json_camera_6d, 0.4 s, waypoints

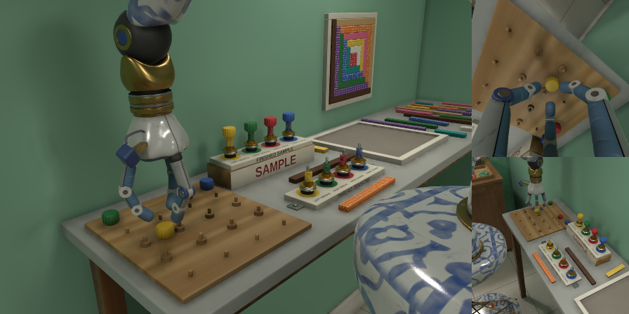R -107 79 595, 6 95 32, -75 -17 63, 34, tips 0 -25 147, 22 13 146, -22 13 146. Base. Camera 314, -4 -95 -32
{"arm": {"position": [-0.107, 0.079, 0.595], "rotation": [-0.654, 0.278, -0.703, -0.754, -0.170, 0.634], "gripper": 0.034, "thumb": [0.000, -0.025, 0.147], "index": [0.022, 0.013, 0.146], "middle": [-0.022, 0.013, 0.146]}, "base": [0.000, 0.000, 0.000]}

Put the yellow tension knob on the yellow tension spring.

{"arm": {"position": [-0.110, 0.084, 0.595], "rotation": [-0.654, 0.272, -0.706, -0.755, -0.174, 0.632], "gripper": 0.035, "thumb": [0.000, -0.025, 0.147], "index": [0.022, 0.013, 0.146], "middle": [-0.022, 0.013, 0.146]}, "base": [0.000, 0.000, 0.000]}
